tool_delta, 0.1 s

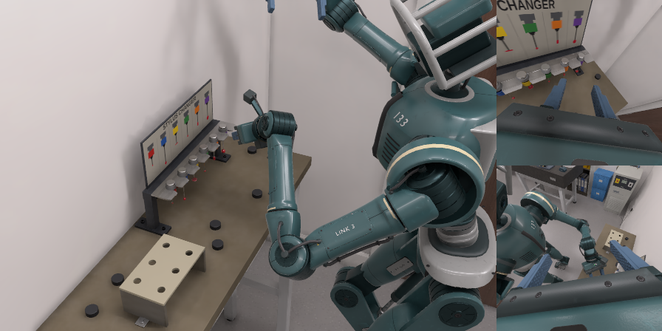R 111 450 1219, 3 61 -80, -96 -21 -20, 110. L -2 781 1226, -36 57 74, 90 -1 44, 48. Base. Camera 982, 0 59 81, 100 -1 0

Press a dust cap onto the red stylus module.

R500501500 L500499500 B494526473
